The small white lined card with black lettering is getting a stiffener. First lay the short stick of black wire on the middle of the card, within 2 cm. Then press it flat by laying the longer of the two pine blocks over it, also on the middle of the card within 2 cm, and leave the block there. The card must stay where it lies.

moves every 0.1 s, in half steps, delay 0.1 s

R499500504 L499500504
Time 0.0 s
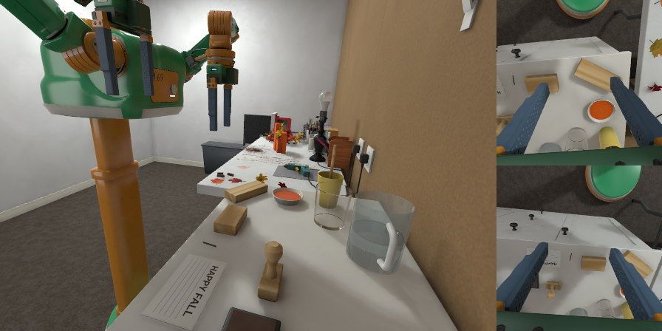C517 R445499366500600501527499596080e397445348 L480517403500600500527500596080e478452454

R499500502
R504500495501504496500
R510502482505510491500
R518508470511516487500 L497500501
R524516460513522486500e487548475
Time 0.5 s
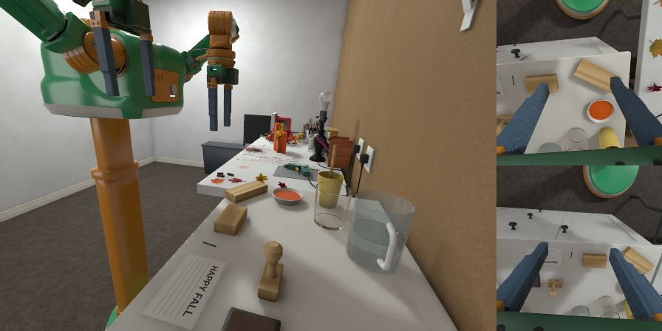C517 R446499364504600503530496595080e396447346 L481517404500600500527500596080e478452454

R529526451516524484500e490558473
R532540450517524487500e499572470
R537558453516524491500e512580470
R542574463514520496500e529586472
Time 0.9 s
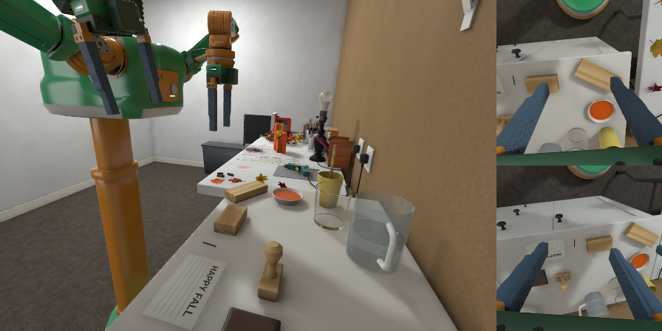C517 R453505353516598515544479587080e395461340 L480517403500600500527500596080e478452454

R546584477512512502500
R551590492506506506500e560580484
R554590503499498510500e574566493
R554582514489490513500e580548502
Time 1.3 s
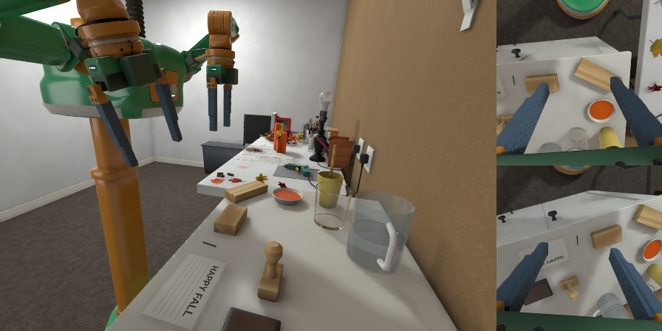C517 R463523348516596524553471579080e404480335 L480517403500600500527500596080e478451454

R553570518481486513500e582536509
R549556517477484511500e578520514
R541540510476484509500e568512517
R534526505475486504500e554506516
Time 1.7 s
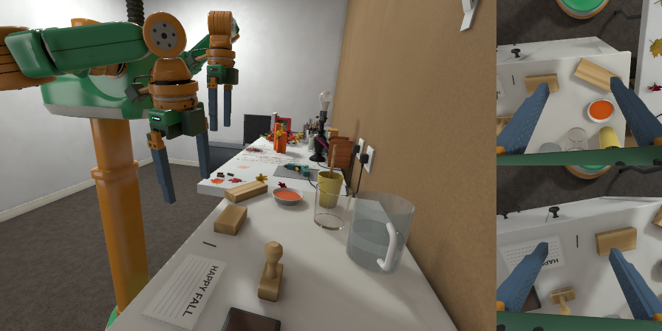C517 R475539351504599515547485587080e422488337 L481517403500600500527500596080e478452455

R527516503478488501500e540500513
R516508501485492501500e528496510
R506502500e515498505
hold
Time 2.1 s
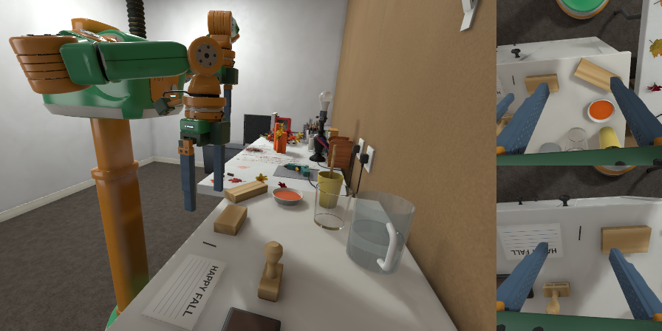C517 R481544351499600500539500592080e432488340 L480517403500600500527500596080e477452454

hold
R499500504
R499500504500500500460
R499514504500500500460 L501500515
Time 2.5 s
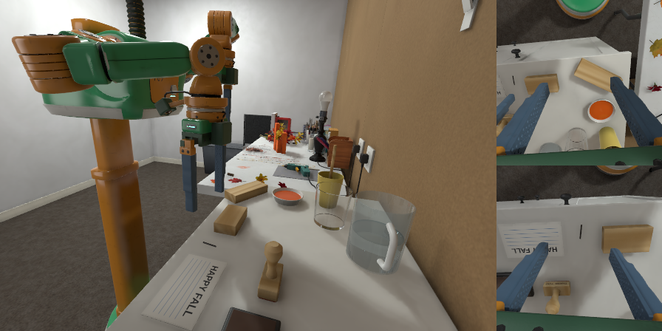C517 R481544351500600500539500592080e432488340 L480517403500600500527500596080e477452454

R501536504500500500460 L506500534
R503558505498498499473 L513500555
R503574505 L519500574
R501572504501500498500 L521500587
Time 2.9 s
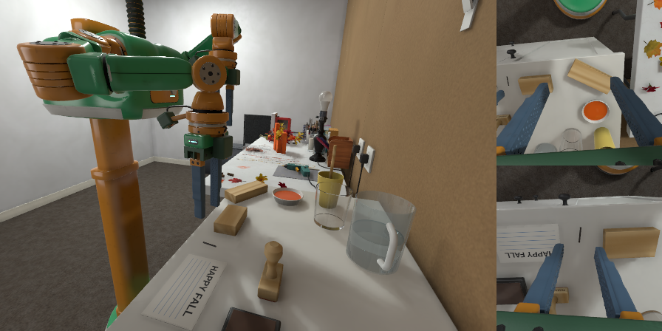C517 R482551351499600500539500592040e432491341 L482517410500600500527500596080e480450461

R499556504 L523500594
R497534501 L524500597e503496585
L524500599
L524500599
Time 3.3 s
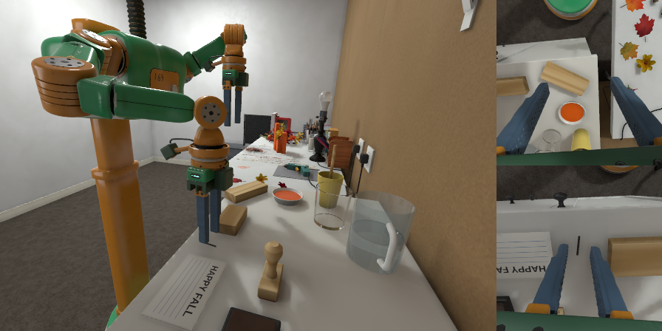C517 R482564352500600501539500592028e432496343 L488517429500600499527501596080e482449480

L524500597
L524500592
L522500585
L517500569
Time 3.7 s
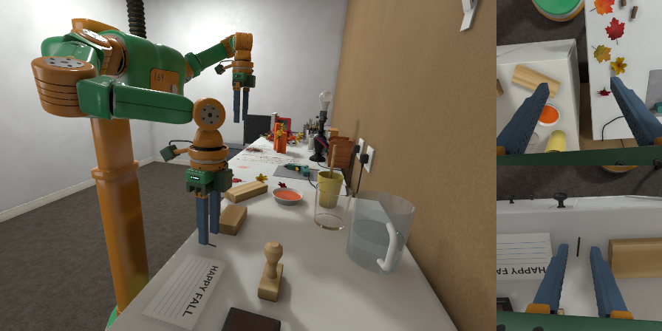C517 R482564352500600501539499592028e432496343 L493517450500600499527501596080e479453500

L512500551e483506530
L506500532
hold
L499500502502500501500
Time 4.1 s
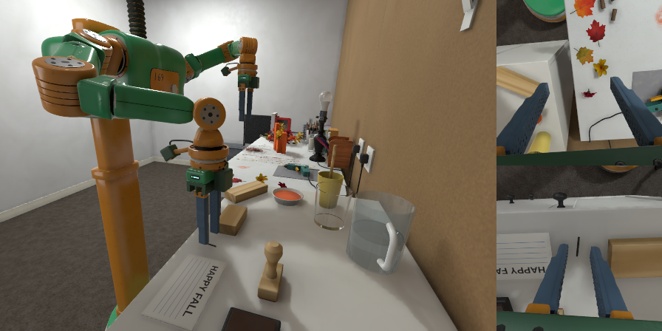C517 R482564352500600500539500592028e432496343 L496517461500600499527501596080e475456508

hold
hold
hold
L497498503
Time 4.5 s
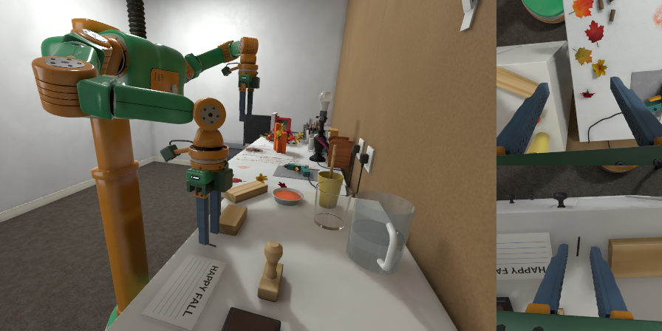C517 R482564352500600500539500592028e432496343 L497517461500600500527500596080e475456508

R497498503
hold
R497500501 L497500501
hold
hold
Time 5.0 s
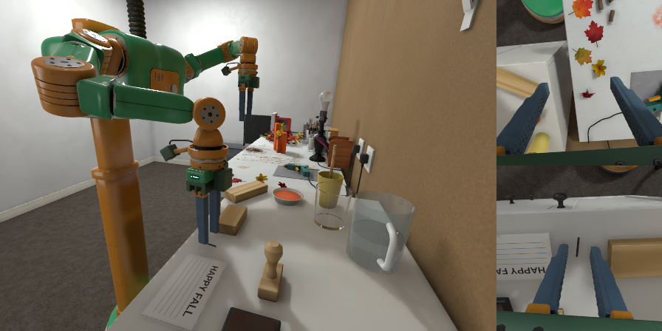C517 R482564352500600500539500592028e432496343 L496517461500600500527500596080e475456508

R497500501500500500490
R497504501
R498508499
R499510497
R499510497
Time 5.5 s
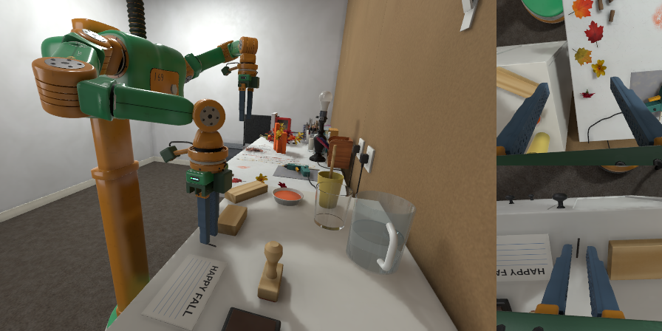C517 R482565352500600500539500592018e432496343 L496517461500600500527500596080e475456508

R498508499498500499500
R497508501
R497508501
R497508501
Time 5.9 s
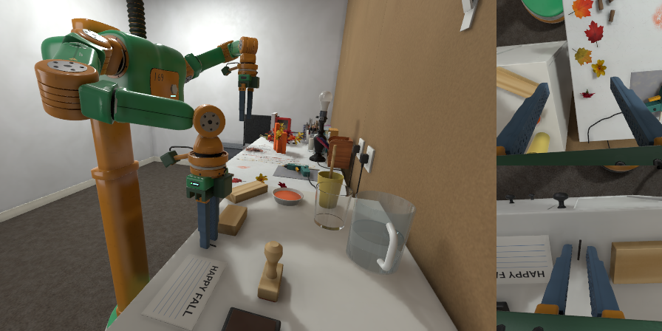C517 R482567351500600500539500592018e432497343 L496517461500600500527500596080e475456508

R499506502
R497500501
hold
R500500500
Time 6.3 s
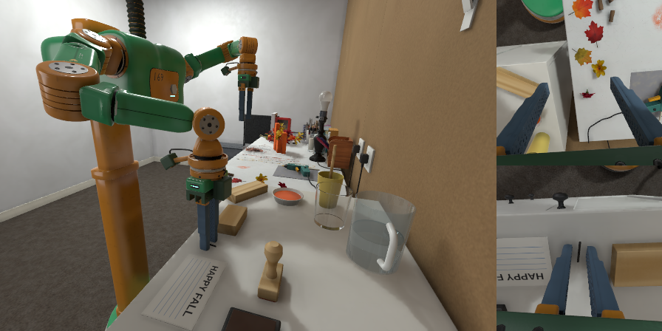C517 R482568351500600500539500592018e432497343 L496517462500600500527500596080e475456508

hold
hold
hold
R499500502500500500482
hold
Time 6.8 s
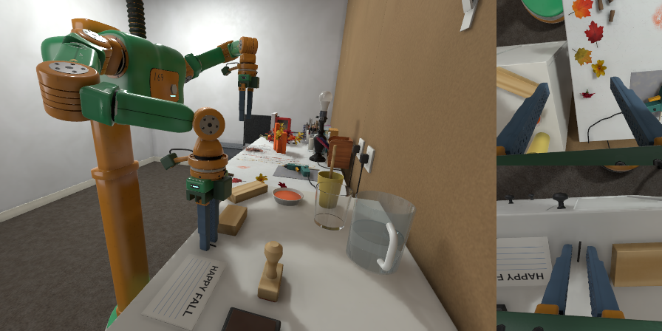C517 R482568351500600500539500592018e432497343 L496517461500600500527500596080e475456508

R498500499
hold
hold
R497486501
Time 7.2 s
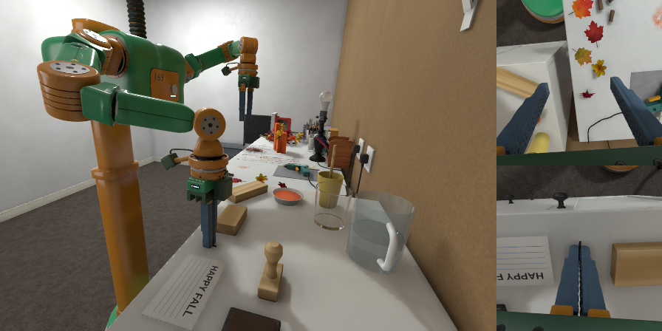C517 R482568351500600500539500592002e432497343 L496517461500600500527500596080e475456508

R498466499500502500500
R495450484500508500500
R492440461500514500500
R488452437500522500500
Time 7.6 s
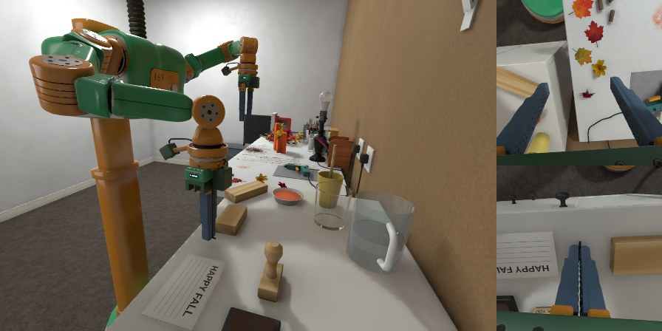C517 R482560348501600500543500590002e430493341 L496517461500600500527500596080e475456508

R486476415499528502500
R488504411499530502500
R488530422498526499500
R490544448496518499500
